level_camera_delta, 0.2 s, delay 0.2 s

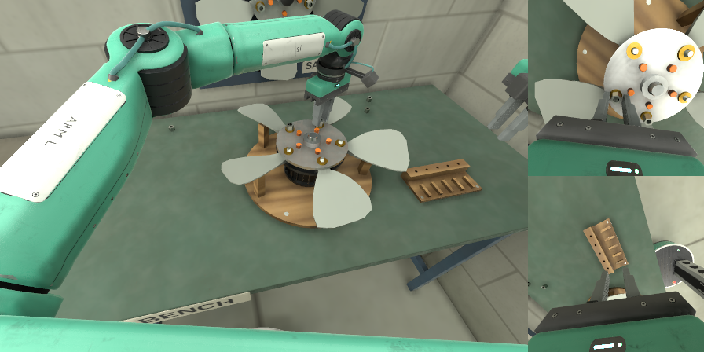R 495 326 399, -1 100 0, -3 0 -100, 26. L 152 401 537, 0 100 -1, -76 -1 -65, 24. Base. Head 3 50. Camera 533, 0 77 64, 100 0 0

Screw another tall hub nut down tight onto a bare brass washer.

R500500500 L500499499501404500476 B500500500 E499500
